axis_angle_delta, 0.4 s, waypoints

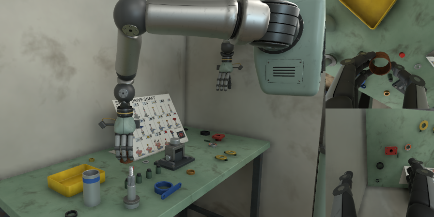R 436 -540 305, 0 0 -100, 0 100 0, 126, tips 0 -75 145, 23 74 147, 0 74 147, -23 74 147. L 557 229 99, -1 0 -100, 51 -86 0, 44, tips 0 32 144, 23 -18 146, 0 -29 147, -23 -19 147. Base. Camera -46 942 423, 52 -84 -16, -85 -53 0

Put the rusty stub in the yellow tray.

right position: -0.2 0.3 0.3; rotation: -0.86 -0.52 0.02 0.2
left position: -0.1 0.3 0.1; rotation: -0.91 -0.42 0.03 0.1; gripper: 2.9; thumb: 0.0 -3.2 -1.2; index: 0.0 1.6 -0.6; middle: 0.0 1.9 -0.5; ring: 0.0 1.8 -0.7
base: -1.6 7.6 -8.3
